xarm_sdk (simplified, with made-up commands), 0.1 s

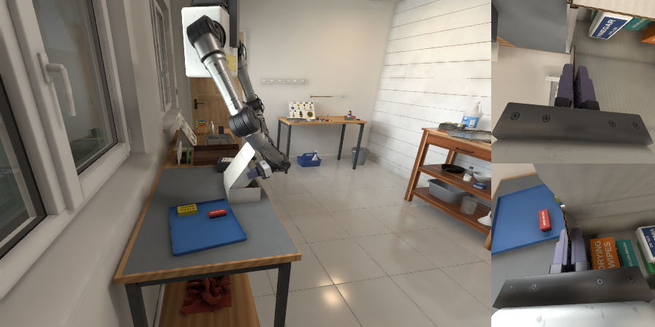R 222 -168 151, -87 -37 -33, -40 92 2, 2. L 149 40 142, -70 -27 -67, 34 -94 2, 7. Base. Camera 404 -1204 605, -18 92 -35, 98 20 2
right.set_servo_cartesian([222.1, -168.4, 151.4, 177.0, -70.9, -153.8])
right.set_gripper_position(21)
left.set_servo_cartesian([148.9, 39.9, 141.7, 178.1, 48.3, 18.7])
left.set_gripper_position(59)
base.move(0.0, 0.0, 0.0)

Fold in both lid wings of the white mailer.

right.set_servo_cartesian([222.0, -167.9, 151.1, 176.2, -71.0, -153.0])
right.set_gripper_position(0)
left.set_servo_cartesian([149.5, 40.1, 142.0, 178.4, 48.0, 18.8])
left.set_gripper_position(220)
base.move(0.0, -0.1, 0.0)
